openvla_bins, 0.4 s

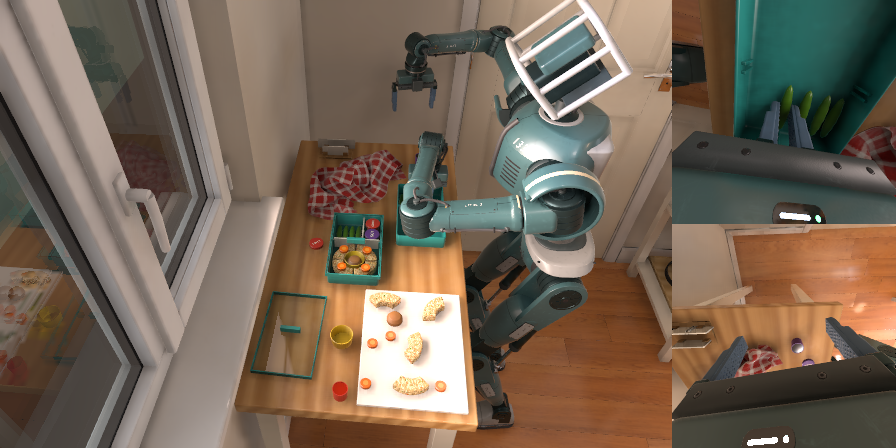R 251 -388 1747, 3 71 70, 99 -9 5, 110. L 268 -72 1615, 2 72 70, -100 -5 8, 14. Base. Camera 1099, -3 -72 -70

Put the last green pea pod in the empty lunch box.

128 128 128 128 128 128 255 126 128 129 128 128 128 27 128 128 128
